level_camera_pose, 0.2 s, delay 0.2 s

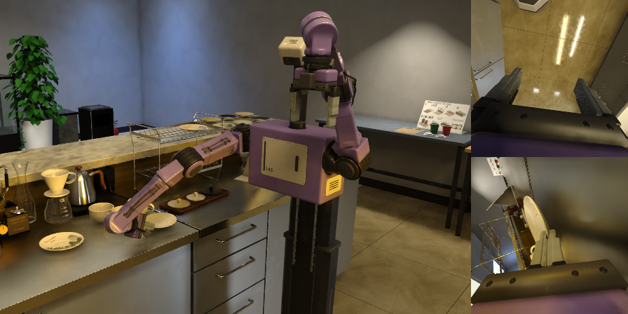R -322 744 1672, 42 41 81, -19 91 -37, 3. L 197 192 1106, 0 100 0, 75 0 -67, 94. Base. Camera 773, 1 26 97, 100 -3 0
R420686668542541581481591463003 L549548527500600500575500433094 B500500500

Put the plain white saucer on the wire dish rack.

R418664670541547578478588458000
